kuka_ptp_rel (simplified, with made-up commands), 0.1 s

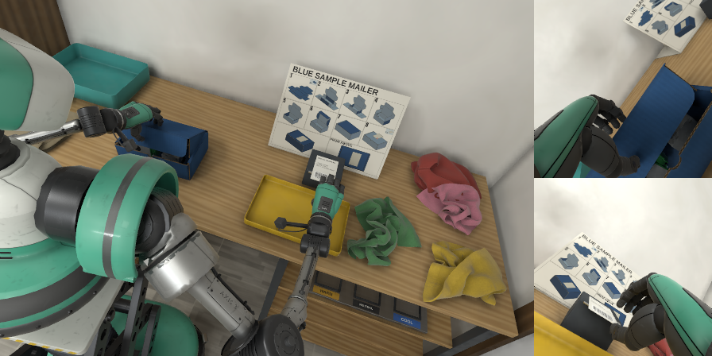R joints -39 50 28 97 45 21 13, 446 -557 105, 81 -10 -58, 57 -8 82, 25, tips 15 27 124, 21 67 126, 4 67 125, -13 68 122, -27 69 109. L joints 43 31 -58 120 4 -69 39, 503 -3 135, 42 0 -91, -80 46 -37, 54, tips 15 -12 125, 20 -83 125, 4 -80 125, -12 -75 122, -28 -78 109. Torso joints 255. Base. Camera -229 -397 854, 67 1 -75, 17 -98 14

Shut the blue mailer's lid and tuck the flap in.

R: PTP_REL {A1 0.21, A2 0.15, A3 -0.19, A4 -0.22, A5 0.06, A6 0.01, A7 0.14}
R: GRIP(25.4)
L: PTP_REL {A1 0.03, A2 -0.05, A3 -0.01, A4 -0.10, A5 0.02, A6 0.02, A7 -0.02}
L: GRIP(51.8)
